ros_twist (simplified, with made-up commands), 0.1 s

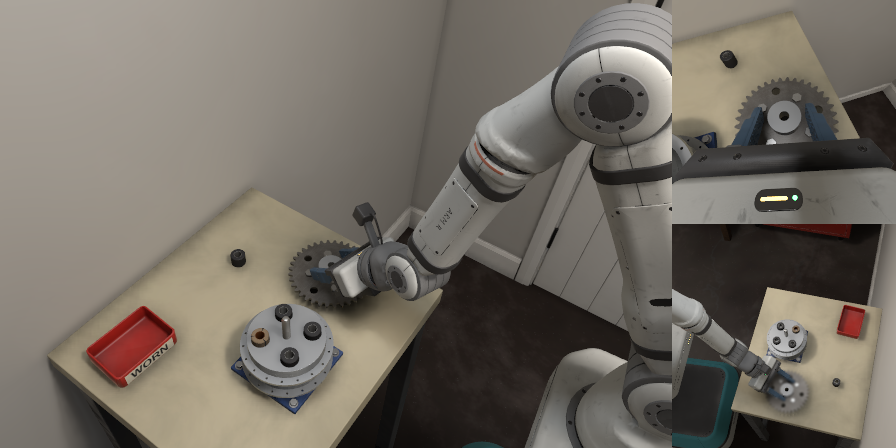R 560 -39 41, 72 -24 -65, -32 -95 -1, 56. Camera 265 510 792, 32 -61 -72, -86 -50 4

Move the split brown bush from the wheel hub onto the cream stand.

twist: {linear: {x: 0.001, y: 0.000, z: 0.019}, angular: {x: 0.00, y: 0.00, z: 0.00}}
gripper: {position: 0.056}
